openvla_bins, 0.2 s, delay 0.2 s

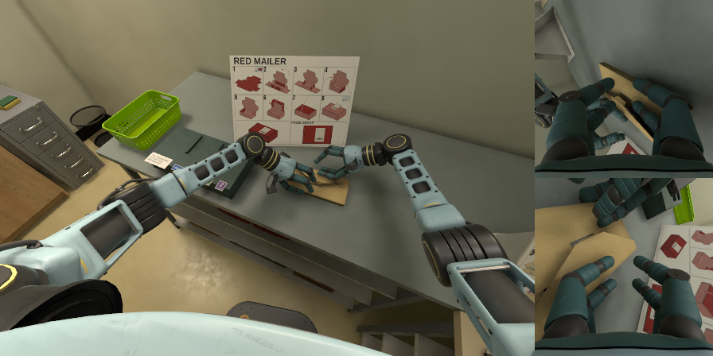R 181 -43 710, -80 15 58, -33 -92 -22, 24, tips 19 -20 131, 19 20 131, -19 20 131, -19 -19 131. L 122 23 667, 77 49 40, -55 21 81, 23, tips 18 19 131, 19 -20 131, -19 -19 131, -19 20 132. Base. Head 10 54. Camera 1395, 0 -58 -81

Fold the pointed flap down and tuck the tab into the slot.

127 129 128 129 128 128 56 128 128 128 128 128 128 128 128 128 128 128 128 128 128 128 128 128 128 63 129 129 129 128 128 128 128 128 128 128 128 128 128 128 128 128 128
